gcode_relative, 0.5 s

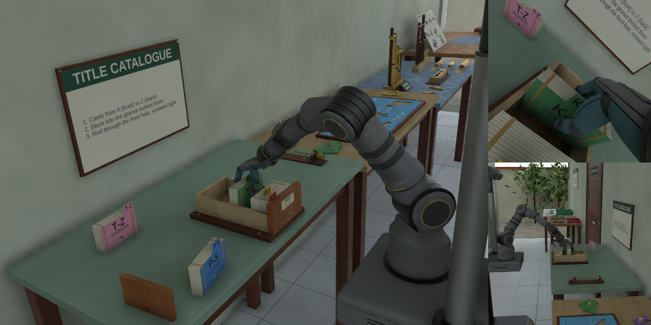R 552 -34 81, 7 11 -99, 100 -1 7, 24, tips 13 21 104, 19 57 104, 3 58 105. Base. Camera -160 915 677, 55 -73 -39, -82 -57 -7

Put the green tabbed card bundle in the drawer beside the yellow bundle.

G91 G1 X0.0 Y0.4 Z-11.4 A0.0 B0.0 C0.0 S9.8
